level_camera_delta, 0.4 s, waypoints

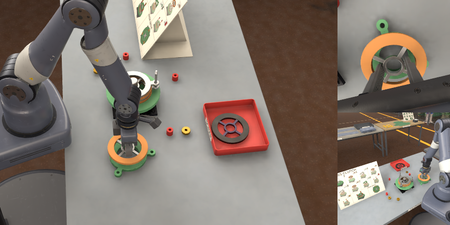R -57 1424 1041, 0 100 -1, 13 -1 -99, 42. Base. Camera 2277, 4 77 64, 100 -5 0

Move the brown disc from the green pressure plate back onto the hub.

R501394534500500500490 B500500500
